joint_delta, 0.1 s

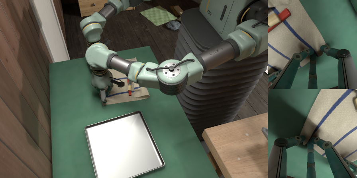R joints 79 9 -88 55 -127 98 93, 614 -57 15, -1 5 -100, -22 98 5, 12, tips 0 -30 144, 6 -3 147, -4 -4 146. L joints 75 16 -80 63 -137 105 95, 607 101 17, -1 -4 -100, 13 99 -4, 14, tips 0 34 147, 6 -1 149, -5 -1 148. Torso joints 374. Base. Camera 613 714 753, -14 -63 -76, -98 22 0

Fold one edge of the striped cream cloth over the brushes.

R500502500501501501500521t500514495i469488477m530489476 L498501502501501499500511t500476491i470515475m529515475 B500500500
